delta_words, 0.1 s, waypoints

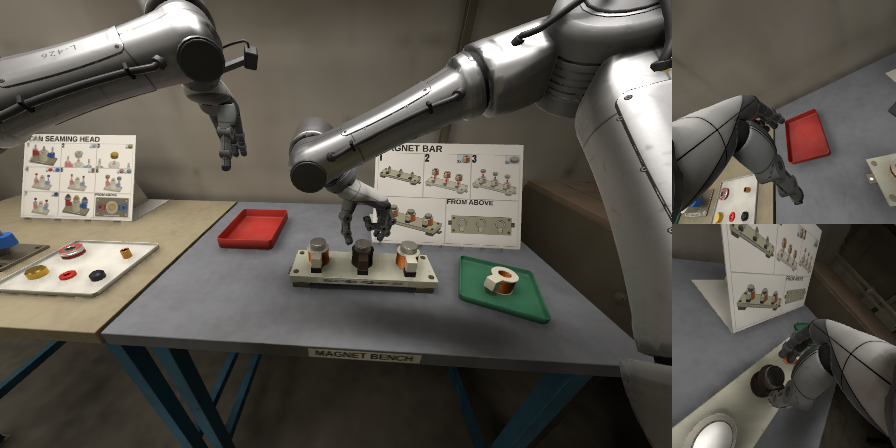R 64 281 455, 0 100 -1, 96 0 29, 56, tips 13 15 134, 25 87 136, 6 87 135, -11 43 72. L -211 115 500, 0 100 0, 20 0 -98, 104, tips 9 10 133, 25 -112 135, 6 -113 135, -11 -113 131. Camera 394, 0 48 88, 100 0 0

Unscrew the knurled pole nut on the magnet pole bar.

R down 16 tipaway 0 close 11t501505500i500493500m500494500r500501500 L left 1
